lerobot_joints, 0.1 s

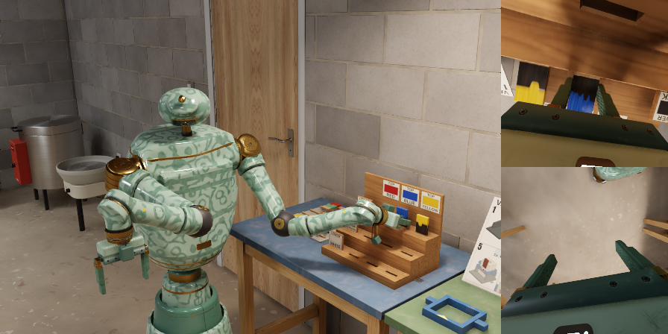R joints 79 -23 61 116 30 158 25, 407 -399 995, 0 0 -100, 0 100 0, 110. L joints 48 -1 33 78 -54 -80 78, 532 594 935, 2 93 -37, -100 2 0, 44. Torso joints 291. Base. Camera 1594 -861 1663, -77 57 -29, 60 80 -3
{"right_j1.pos": 78.7, "right_j2.pos": -23.3, "right_j3.pos": 60.8, "right_j4.pos": 116.5, "right_j5.pos": 30.5, "right_j6.pos": 157.7, "right_j7.pos": 25.3, "right_grip.pos": 100, "left_j1.pos": 47.7, "left_j2.pos": -1.2, "left_j3.pos": 33.5, "left_j4.pos": 78.2, "left_j5.pos": -54.2, "left_j6.pos": -79.8, "left_j7.pos": 78.5, "left_grip.pos": 40, "t1.pos": 291.2, "forward.pos": 0.0, "left.pos": 0.0, "turn_left.pos": 0.0}

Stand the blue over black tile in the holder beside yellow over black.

{"right_j1.pos": 78.7, "right_j2.pos": -23.3, "right_j3.pos": 60.8, "right_j4.pos": 116.5, "right_j5.pos": 30.5, "right_j6.pos": 157.7, "right_j7.pos": 25.3, "right_grip.pos": 100, "left_j1.pos": 47.7, "left_j2.pos": -1.2, "left_j3.pos": 33.5, "left_j4.pos": 77.9, "left_j5.pos": -54.3, "left_j6.pos": -79.7, "left_j7.pos": 78.7, "left_grip.pos": 32, "t1.pos": 291.3, "forward.pos": 0.0, "left.pos": 0.0, "turn_left.pos": 0.0}
